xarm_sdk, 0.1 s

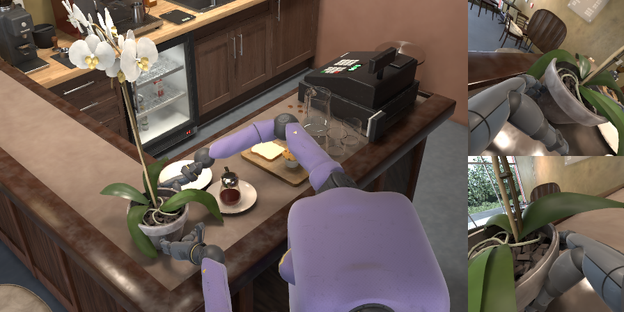R 573 -367 68, 16 72 -68, 97 -25 -3, 83, tips 15 -12 103, 26 99 104, 7 99 104. L 514 -213 79, 2 -94 -34, -95 -12 29, 83, tips 17 11 104, 26 -94 106, 7 -94 106. Camera 334 962 1237, 1 -81 -59, -100 1 -2
right.set_servo_cartesian([573.4, -366.5, 67.9, -177.4, -47.4, 73.8])
right.set_gripper_position(850)
right.move_thumb(14.8, -12.1, 103.4)
right.move_index(26.3, 98.8, 104.3)
right.move_middle(7.2, 98.8, 104.3)
left.set_servo_cartesian([513.7, -213.2, 78.8, 139.4, -63.3, -45.1])
left.set_gripper_position(850)
left.move_thumb(16.8, 10.8, 104.2)
left.move_index(26.3, -94.0, 105.7)
left.move_middle(7.2, -94.0, 105.7)

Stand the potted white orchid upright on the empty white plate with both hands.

right.set_servo_cartesian([571.2, -356.4, 73.4, -177.2, -47.4, 75.5])
right.set_gripper_position(824)
right.move_thumb(22.3, -9.1, 104.9)
right.move_index(26.3, 84.3, 108.3)
right.move_middle(7.2, 91.7, 106.6)
left.set_servo_cartesian([508.9, -221.6, 84.8, 139.0, -63.9, -47.3])
left.move_index(26.3, -90.7, 107.2)
left.move_middle(7.2, -91.8, 106.6)
